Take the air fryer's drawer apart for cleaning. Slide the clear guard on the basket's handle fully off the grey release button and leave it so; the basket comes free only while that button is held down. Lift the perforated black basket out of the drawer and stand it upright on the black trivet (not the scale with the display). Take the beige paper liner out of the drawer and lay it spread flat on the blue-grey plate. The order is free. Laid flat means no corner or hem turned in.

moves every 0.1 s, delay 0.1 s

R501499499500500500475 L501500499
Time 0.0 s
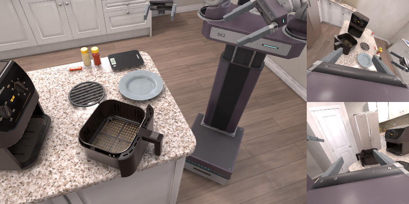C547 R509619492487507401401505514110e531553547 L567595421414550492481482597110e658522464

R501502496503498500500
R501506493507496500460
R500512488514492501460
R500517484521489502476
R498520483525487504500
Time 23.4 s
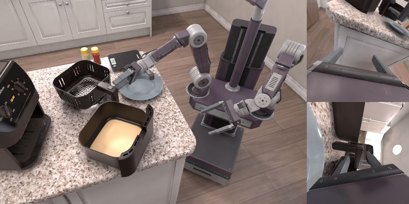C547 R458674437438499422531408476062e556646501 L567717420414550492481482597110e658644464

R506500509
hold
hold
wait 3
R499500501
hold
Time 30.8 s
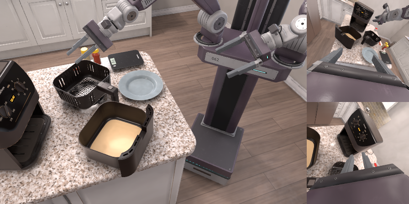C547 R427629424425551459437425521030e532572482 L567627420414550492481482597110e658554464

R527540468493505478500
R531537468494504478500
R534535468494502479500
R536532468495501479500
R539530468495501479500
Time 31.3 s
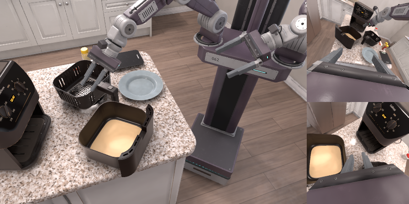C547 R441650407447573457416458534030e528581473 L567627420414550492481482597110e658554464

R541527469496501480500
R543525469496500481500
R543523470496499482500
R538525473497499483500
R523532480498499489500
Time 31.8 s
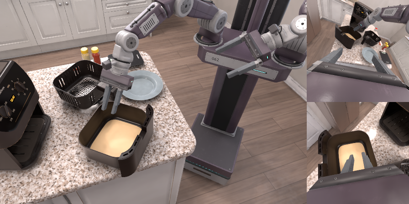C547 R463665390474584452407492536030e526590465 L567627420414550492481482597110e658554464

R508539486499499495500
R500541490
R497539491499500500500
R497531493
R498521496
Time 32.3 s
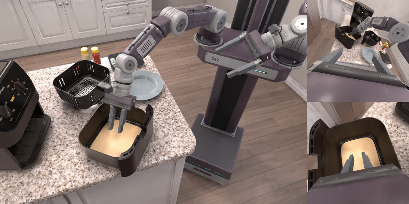C547 R465686383481585451407500536030e523605458 L567627420414550492481482597110e658554464

R500510498
hold
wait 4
R501498501
hold
hold
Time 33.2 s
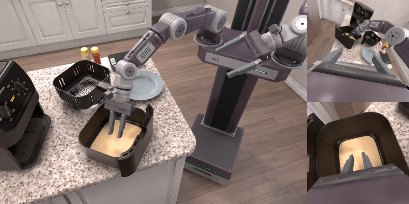C547 R465690382481585450407500536030e522611457 L567627420414550492481482597110e658554464

hold
R501507499
R501516497
R501520497
R500519497500501500500
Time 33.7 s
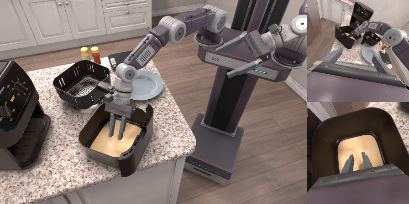C547 R465694381481585450407500536030e522614457 L567627420414550492481482597110e658554464

R501515499
R501511500
hold
hold
hold
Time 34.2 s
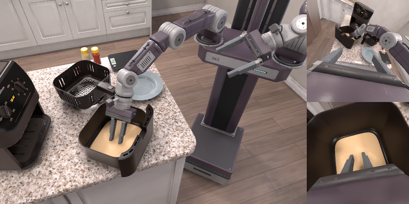C547 R465699381480584450407500537030e521620456 L567627420414550492481482597110e658554464

R501506501501500500490
R502506501501500500490
R502506501501499500490
hold
R500506501501500499490
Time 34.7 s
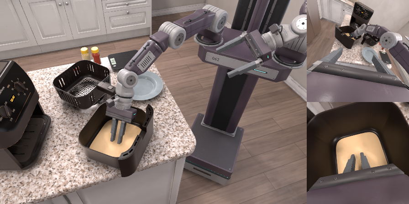C547 R465699380480584450407500536020e521619456 L567627420414550492481482597110e658554464

R500506501501500499490
R500506501501500500490
R501506501501500500494
hold
hold
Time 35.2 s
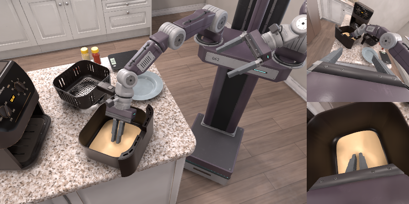C547 R465699380480584450407500536004e521620456 L567627420414550492481482597110e658554464

R501506501501500500506
hold
hold
hold
R500500500500500500500
hold
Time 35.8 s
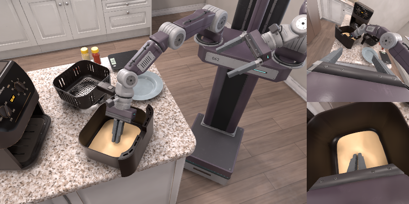C547 R465699380480584450407499536006e521620456 L567627420414550492481482597110e658554464

hold
hold
hold
R501496501500500500497
R501493501501500500500
R501490500
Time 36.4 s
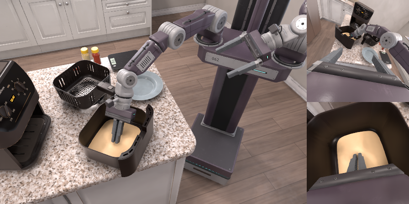C547 R464699380480584450407500536006e521619456 L567627420414550492481482597110e658554464

R501490500501500499508
R502493501
R501497501500500500500
hold
R501499501
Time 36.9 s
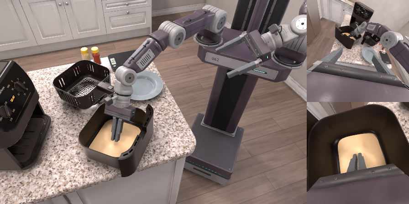C547 R464695380481585451407500536006e522618456 L567627420414550492481482597110e658554465

hold
hold
hold
R500499503501499500526
R499500505502499499500
R499500505
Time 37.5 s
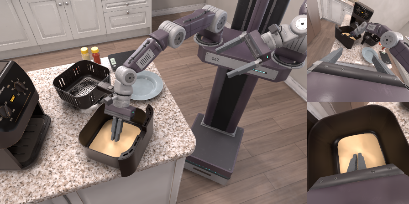C547 R464695381481585451407500536006e521618456 L567627420414550492481482597110e658554464

R500500503
R501503501
R502507500
R502509500
R501508500
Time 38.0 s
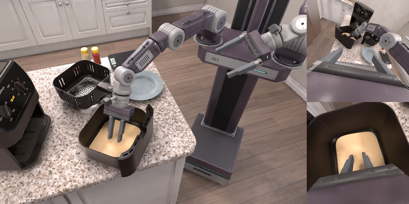C547 R464698382482586453407500536032e521621456 L567627420414550492481482597110e658554464

R501508501
R501509501
hold
hold
hold
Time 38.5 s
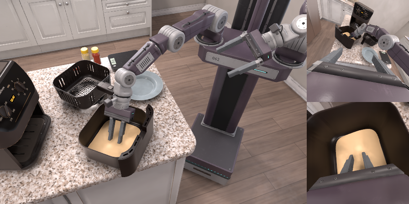C547 R464699381481585452407500536032e521624456 L567627421413550492481482597110e658554464

R501509501501500499490
R501509501501500499490
R501509501501500500490
R502510501501500500490
hold
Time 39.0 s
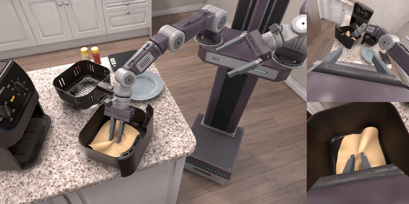C547 R463699381481585451407499536015e521623456 L567627421414550492481482597110e658554464

R503510502502500499497
hold
hold
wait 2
R502509502501500498494
hold
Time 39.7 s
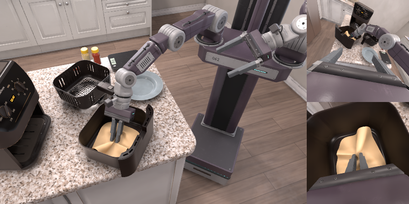C547 R464699381480585452407499536013e521623456 L567627420413550492481482597110e658554464

hold
hold
hold
R502502501502499499496
R502493501
R502482501501500500504
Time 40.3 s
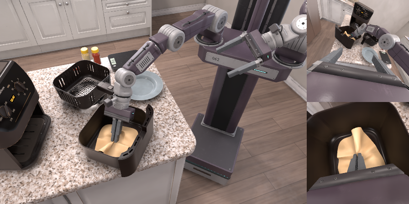C547 R464699382481586452407500536003e521623456 L567627420414550492481482597110e658554464

R502482502500500500500
hold
hold
hold
hold
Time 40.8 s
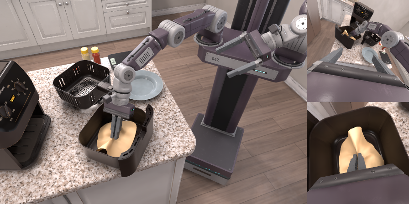C547 R464694382482586452407500536005e521618456 L567627420414550492481482597110e658554465

hold
hold
R502491501
R501483501
R501476501
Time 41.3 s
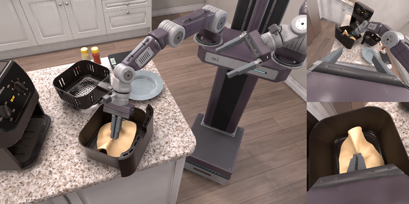C547 R464693382482586452407500536005e521617456 L567627420414550492481482597110e658554465

R502472502
R502466502499500500500
R502462503
R502459504499500501500
R502459504498500501500
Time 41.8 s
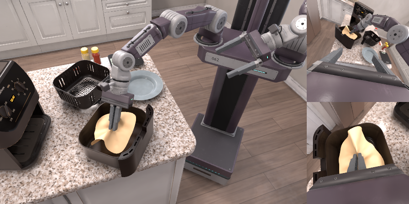C547 R464678382482586451407500536005e522607458 L567627420414550493481482597110e658554464

R503460504
R502461503499500500500
R502468502
R502478502499500500500
R502488501
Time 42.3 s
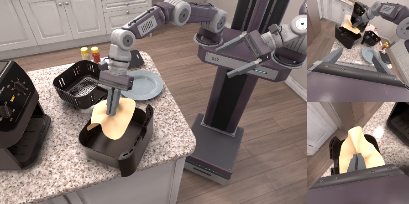C547 R464658384481584450407500536005e525597461 L567627420414550493481482597110e658554464

R501495501
R501498501
hold
hold
hold
R504499509
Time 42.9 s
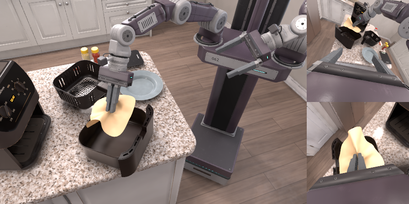C547 R464655384481584449407501536005e525595462 L567627420414550492481482597110e658554464

R506499519
R510499531
R513499541
R515500547501500500500
R515501548
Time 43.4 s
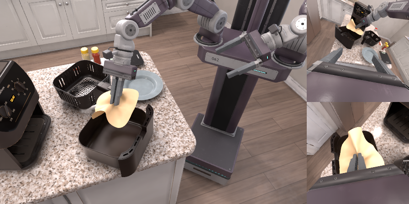C547 R468655395480583448407500536005e529582470 L567627420414550493481482597110e658554464

R515501548
R514501548 L501499500
R515501548
R515501548
R515501548502500499500
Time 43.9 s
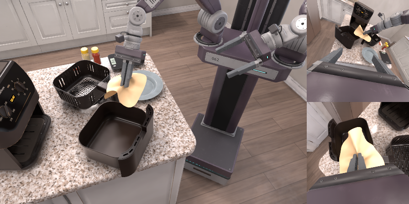C547 R475655420480584449407500536005e537568484 L567627420414550493481482597110e658554464

R515501548
R515502548
R514503547
R513508544
R512515541
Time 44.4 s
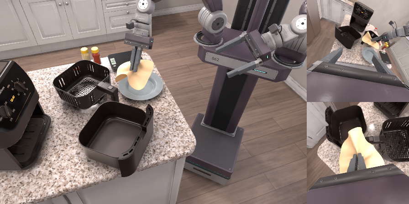C547 R482656445480584450407500537005e544561496 L567627420414550493481482597110e658554464

R510524533
R507532525
R504537517
R502538512
R502535508
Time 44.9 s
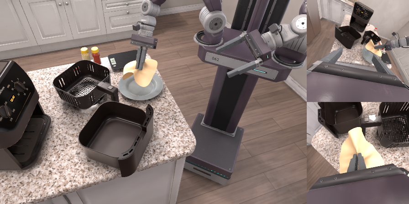C547 R486670461481584450407500536005e540563501 L567627420414550492481482597110e658554464

R502531507
R502526504
R501522502
R501518500
R501514500
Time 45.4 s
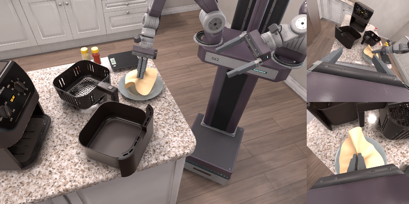C547 R487686464481585450407500536005e528571501 L567627420414550492481482597110e658554464

R501508500
hold
hold
hold
hold
R501499499
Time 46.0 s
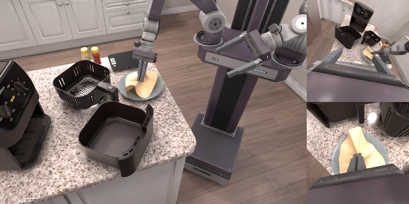C547 R487690464481585450407500536005e524573501 L567627420414550492481482597110e658554464

R501499498
hold
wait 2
R501499500500500500525
hold
hold
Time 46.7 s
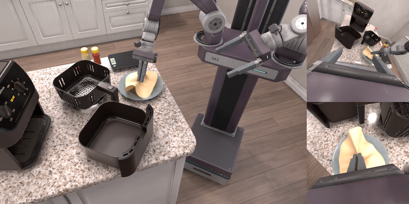C547 R487690464481585450407500536005e525573500 L567627420414550492481482597110e658554464

R501497500
R501489501501500500500
R502482502
R502479501
R502480501
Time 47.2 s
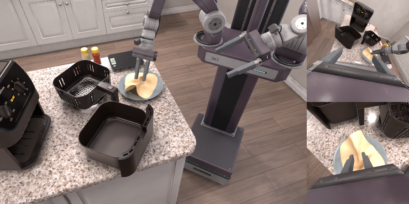C547 R487686465481585451407500536030e528571501 L566627420414550492481482597110e658554464

R501487501
R501495500
hold
hold
hold
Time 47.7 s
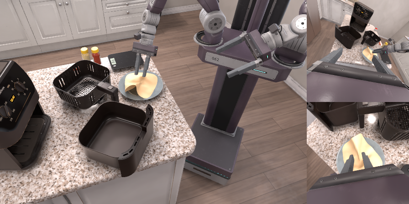C547 R487681465481585451407500536030e532567501 L567627420414550492481482597110e658554464

R500507497
R499515494501500500500
R497522492502499500500
R497524492502499499500
R498523494
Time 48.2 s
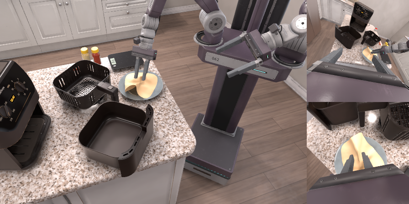C547 R486686463481586452407500536030e527571499 L567627420414550492481482597110e658554464

R500519497
R501515500
R501513501
R501510501
R501508500
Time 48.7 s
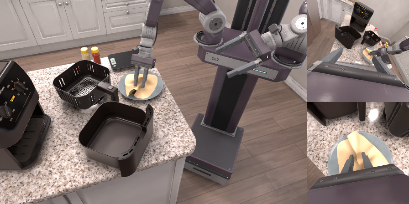C547 R485697461483586453406501535030e520578497 L567627420414550492481482597110e658554464

hold
R501503499501501500500
R501503499
hold
hold
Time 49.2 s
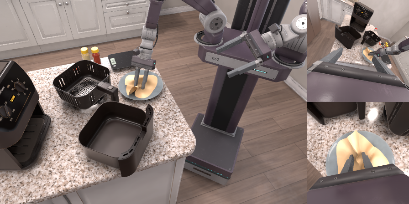C547 R485698461481586453407500536030e519579497 L567627420414550492481482597110e658554464

R500500499500500500500
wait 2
R501500500
hold
R501499500
hold
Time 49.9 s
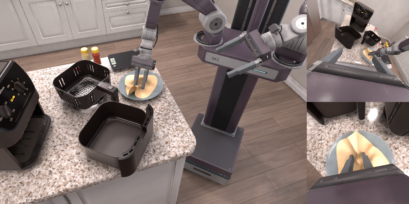C547 R485698461481586453407500536030e519579497 L567627420414550492481482597110e658554464

hold
hold
R501499499500500500512
hold
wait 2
R501500500500500500512
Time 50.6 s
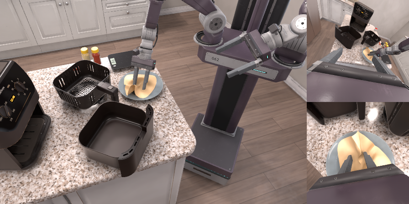C547 R485698461482586453407500536042e519579497 L567627420414550492481482597110e658554464

hold
R500499500500500500512
hold
hold
R501500500
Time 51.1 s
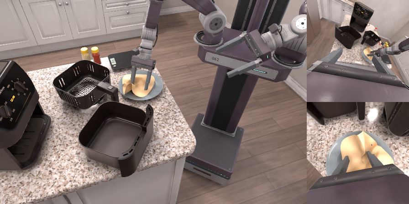C547 R485698461482586453407500536066e519579497 L567627420414550492481482597110e658554464

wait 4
R501500500
R501501500
hold
hold
R501501500500500500490
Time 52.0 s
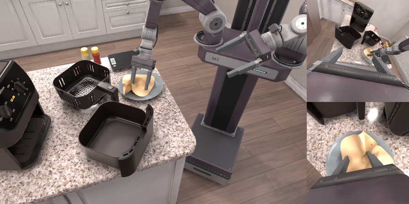C547 R485698461481586453407499536066e519579497 L567627420414550492481482597110e658554464

R501500500500500500490
R501500500500500499490
R501500499500500499490
R501500500500500500490
R501500500500500500490
